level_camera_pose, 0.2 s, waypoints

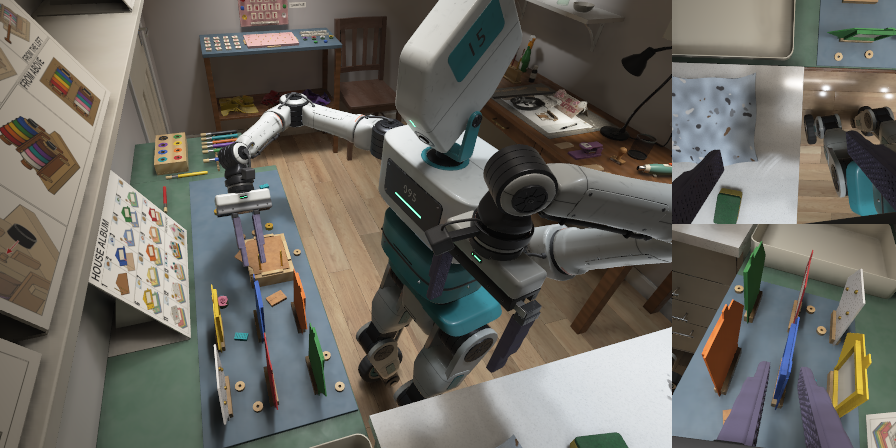R -179 726 701, 22 69 -69, -93 -7 -36, 30. L 203 509 368, 0 100 0, -45 0 89, 128. Base. Camera 912, 2 65 76, 100 -3 0
R455681425522569431407493464030 L551627342500600500455500589128 B500500500

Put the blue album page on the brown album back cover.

R453685426519567428404497472030
